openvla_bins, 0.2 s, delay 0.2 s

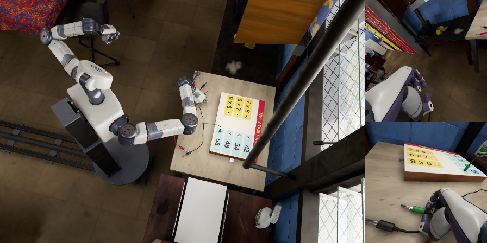R 135 -158 1911, 21 15 97, 71 66 -26, 4, tips 18 33 106, 18 61 108, 6 43 74, -10 40 66, -22 39 60. L -426 -494 1716, -3 40 92, -71 64 -30, 7, tips 17 -31 106, 18 -63 108, 6 -43 74, -10 -41 66, -22 -39 60. Base. Camera 1682, 3 -40 -92

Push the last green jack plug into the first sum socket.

128 128 128 128 128 128 1 128 127 128 128 126 128 128 128 128 128 128 128 128 128 128 128 128 128 128 128 128 19 128 128 128 128 128 128 128 128 128 128 128 128 128 128 128 128 128 128
